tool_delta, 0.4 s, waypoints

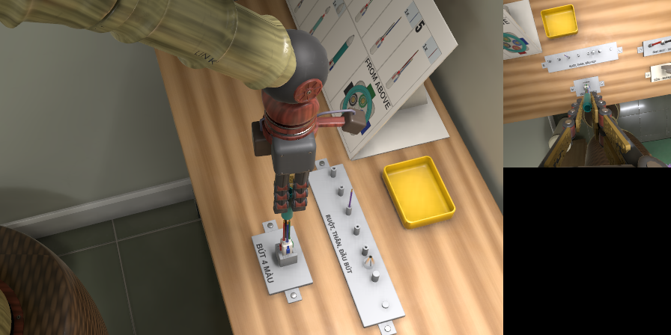R 23 910 539, -1 100 0, 12 0 -99, 16. Base. Camera 1127, -3 84 54, 100 3 0

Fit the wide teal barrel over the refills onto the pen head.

R500499526499501499484 B500500500
